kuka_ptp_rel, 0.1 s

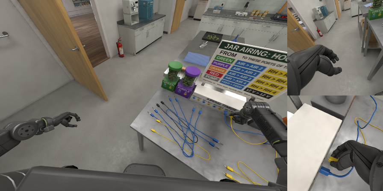R joints 22 58 -22 63 48 -69 125, 488 -592 46, 53 22 -82, -47 -72 -50, 9, tips 11 29 104, 19 50 105, 5 51 104, -9 36 47, -18 35 43. L joints 101 118 -127 124 83 -29 14, 331 399 141, 4 -37 -93, -100 -9 -1, 21, tips 13 -22 105, 20 -56 106, 5 -56 105, -8 -34 56, -18 -33 50. Torso joints 837. Base. Head 4 50. Camera 128 6 653, 64 4 -77, 7 -100 0

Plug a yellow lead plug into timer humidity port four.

R: PTP_REL {A1 0.04, A2 -0.04, A3 -0.01, A4 -0.15, A5 -0.01, A6 0.07, A7 -0.10}
R: GRIP(0.0)
R: SET_thumb({thumb_x 0.5, thumb_y 1.5, thumb_z -1.2})
R: SET_index({index_x 0.3, index_y -1.0, index_z -0.9})
R: SET_middle({middle_x -0.3, middle_y -2.4, middle_z -0.8})
L: GRIP(21.3)
